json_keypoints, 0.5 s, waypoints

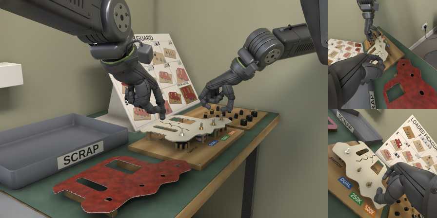R 457 -94 62, 5 3 -100, 90 43 5, 14, tips 14 20 90, 14 58 92, 6 36 62, -8 34 55, -18 32 50. L 384 178 104, -1 5 -100, -38 92 5, 0, tips 27 -66 80, 24 -92 102, 5 -33 54, -8 -32 50, -19 -32 46. Base. Camera -68 461 273, 78 -57 -26, -59 -81 1
{"right": {"points": [451.1, -97.4, 181.9, 441.1, -101.6, 61.2, 472.1, -86.7, 63.0], "thumb": [14.3, 20.2, 90.4], "index": [14.0, 58.2, 91.8], "middle": [5.6, 36.4, 62.3], "ring": [-7.9, 33.8, 55.1], "little": [-17.9, 32.4, 49.7]}, "left": {"points": [385.6, 171.3, 223.5, 380.5, 186.9, 104.2, 388.2, 168.5, 103.2], "thumb": [27.5, -65.7, 79.8], "index": [24.1, -92.1, 102.3], "middle": [4.6, -33.3, 54.1], "ring": [-8.3, -31.9, 49.6], "little": [-18.5, -32.0, 45.9]}, "base": [0.0, 0.0, 0.000]}

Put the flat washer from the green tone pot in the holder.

{"right": {"points": [441.2, -81.9, 153.6, 431.0, -86.8, 32.8, 461.9, -70.3, 34.7], "thumb": [14.6, 20.3, 90.3], "index": [14.1, 58.2, 92.0], "middle": [5.6, 36.4, 62.4], "ring": [-7.9, 33.8, 55.2], "little": [-17.3, 32.4, 49.0]}, "left": {"points": [385.5, 171.1, 223.6, 380.4, 186.8, 104.3, 388.1, 168.1, 103.2], "thumb": [27.5, -65.8, 79.6], "index": [24.2, -92.3, 102.3], "middle": [4.6, -33.3, 54.0], "ring": [-8.4, -32.0, 49.5], "little": [-18.4, -31.6, 46.3]}}
